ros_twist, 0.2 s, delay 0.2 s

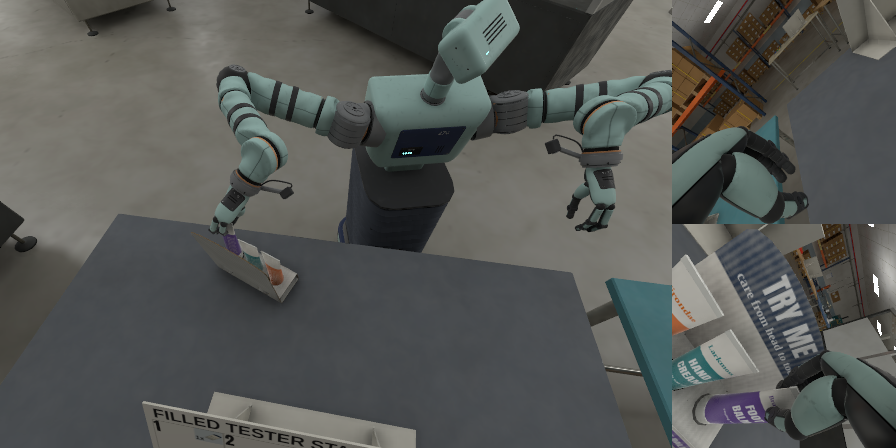R 369 -550 153, -14 -33 -93, 76 -64 11, 5, tips 14 32 103, 18 48 105, 4 50 104. L 482 200 222, 14 0 -99, -99 0 -14, 21, tips 13 -22 104, 18 -56 106, 4 -56 105. Base. Camera 790 -369 735, -57 9 -82, 13 99 3

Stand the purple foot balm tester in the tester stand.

right_twist: {linear: {x: -0.006, y: 0.001, z: -0.054}, angular: {x: 0.00, y: 0.00, z: 0.00}}
right_gripper: {position: 0.000}
right_thumb: {thumb_x: 0.000, thumb_y: 0.000, thumb_z: 0.000}
right_index: {index_x: 0.000, index_y: 0.000, index_z: 0.000}
right_middle: {middle_x: 0.000, middle_y: 0.000, middle_z: 0.000}
left_twist: {linear: {x: 0.000, y: 0.000, z: 0.000}, angular: {x: 0.00, y: 0.00, z: 0.00}}
left_gripper: {position: 0.021}
left_thumb: {thumb_x: 0.000, thumb_y: 0.000, thumb_z: 0.000}
left_index: {index_x: 0.000, index_y: 0.000, index_z: 0.000}
left_middle: {middle_x: 0.000, middle_y: 0.000, middle_z: 0.000}
cmd_vel: {linear: {x: 0.000, y: 0.000}, angular: {z: 0.00}}
